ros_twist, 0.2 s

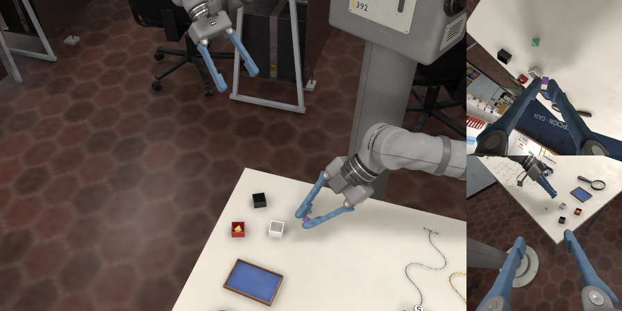R 449 -156 238, 9 75 -66, 99 -12 0, 81. L 554 167 64, 51 -36 -78, 21 93 -29, 12. Camera 1088 570 924, -46 -55 -70, -73 68 -6

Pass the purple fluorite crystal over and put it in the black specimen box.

right_twist: {linear: {x: 0.120, y: 0.123, z: -0.043}, angular: {x: 0.11, y: 0.52, z: -0.51}}
right_gripper: {position: 0.071}
left_twist: {linear: {x: 0.003, y: -0.026, z: 0.065}, angular: {x: -0.95, y: 0.59, z: 1.03}}
left_gripper: {position: 0.000}
